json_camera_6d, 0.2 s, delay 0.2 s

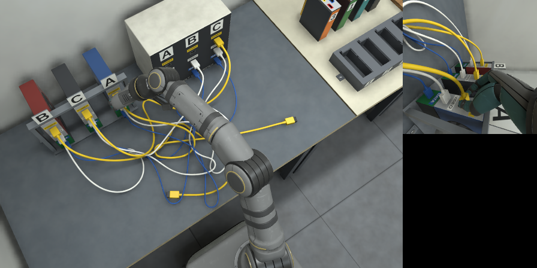R -241 -100 1098, -34 -16 93, -84 49 -22, 7, tips 15 25 104, 14 52 105, 5 38 53. Base. Camera 1127, 0 -38 -92
{"arm": {"position": [-0.241, -0.100, 1.098], "rotation": [0.421, 0.857, 0.297, -0.843, 0.491, -0.222], "gripper": 0.007, "thumb": [0.015, 0.025, 0.104], "index": [0.014, 0.052, 0.105], "middle": [0.005, 0.038, 0.053]}, "base": [0.000, 0.000, 0.000]}

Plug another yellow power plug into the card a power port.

{"arm": {"position": [-0.240, -0.099, 1.097], "rotation": [0.415, 0.859, 0.298, -0.846, 0.485, -0.220], "gripper": 0.000, "thumb": [0.015, 0.035, 0.101], "index": [0.015, 0.041, 0.102], "middle": [0.005, 0.038, 0.053]}, "base": [0.000, 0.000, 0.000]}
